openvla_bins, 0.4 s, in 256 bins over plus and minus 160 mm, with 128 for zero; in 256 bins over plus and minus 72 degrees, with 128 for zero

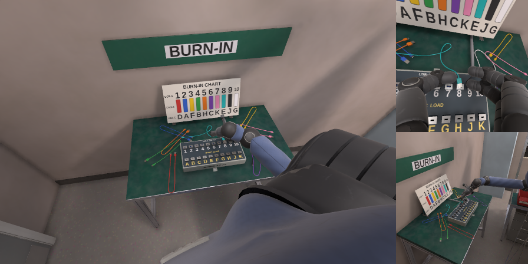R 151 -2 1060, 5 2 100, 98 -20 -4, 21, tips 0 -22 159, 15 21 160, -15 21 160. Base. Head -35 50. Camera 952, 0 -64 -77

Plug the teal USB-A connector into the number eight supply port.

125 130 137 115 144 134 34 128 128 128 128 128 128 128 128 128 128 128 128 128 128
